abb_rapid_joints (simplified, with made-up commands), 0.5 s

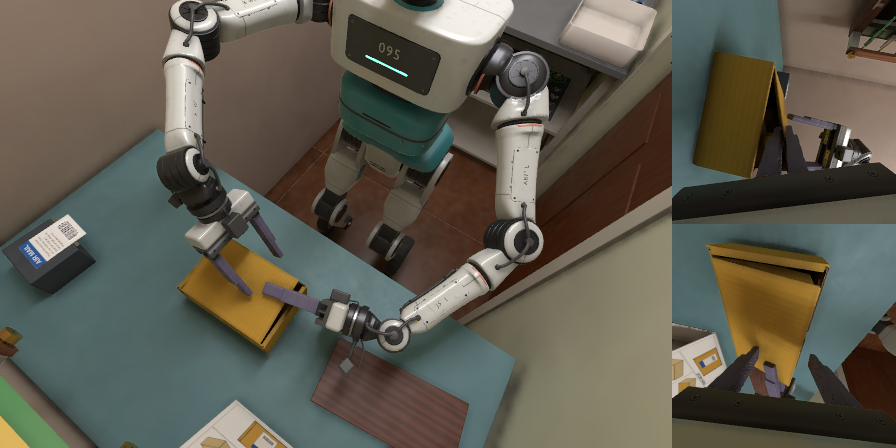R joints 96 17 -104 62 -56 60 122, 590 6 122, 4 50 -86, -100 -4 -7, 91. L joints 54 33 -67 59 -22 53 6, 608 46 111, 23 -97 -8, 34 1 94, 8. Torso joints 336. Base. Camera 733 247 794, -42 -23 -88, -57 82 6
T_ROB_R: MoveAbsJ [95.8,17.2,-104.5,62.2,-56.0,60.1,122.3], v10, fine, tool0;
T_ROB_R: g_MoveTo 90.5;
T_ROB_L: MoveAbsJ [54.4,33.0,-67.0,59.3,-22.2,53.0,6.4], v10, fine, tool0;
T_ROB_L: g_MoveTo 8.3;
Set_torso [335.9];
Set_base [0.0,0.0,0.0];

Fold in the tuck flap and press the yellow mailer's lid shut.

T_ROB_R: MoveAbsJ [95.8,17.1,-104.5,62.0,-56.0,60.1,122.2], v10, fine, tool0;
T_ROB_L: MoveAbsJ [54.3,32.8,-66.6,58.6,-21.7,53.8,6.2], v10, fine, tool0;
T_ROB_L: g_MoveTo 40.4;
Set_base [0.1,-0.1,0.0];
